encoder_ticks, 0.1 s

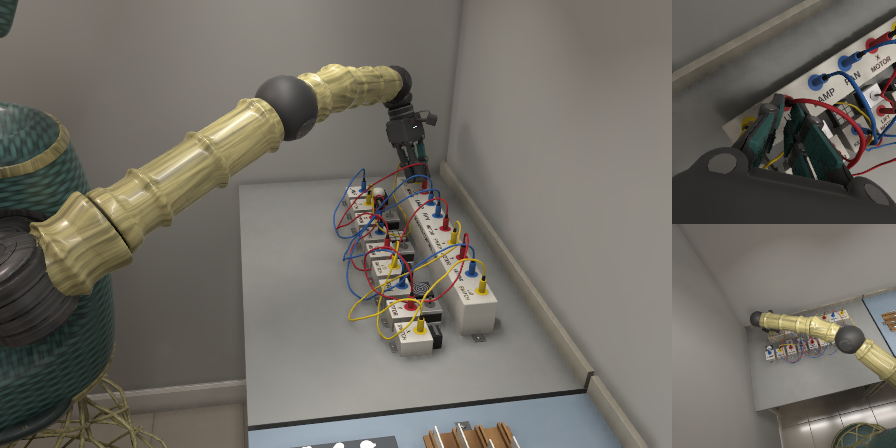R joints 110 -17 39 38 -55 -84 107, 954 150 120, 14 -38 -92, -90 -43 4, 12. Torso joints 584. Base. Camera 175 -1055 810, 36 78 -51, 91 -42 1
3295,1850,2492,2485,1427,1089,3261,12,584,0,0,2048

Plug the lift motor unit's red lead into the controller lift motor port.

3279,1855,2508,2485,1405,1092,3268,0,583,0,0,2048
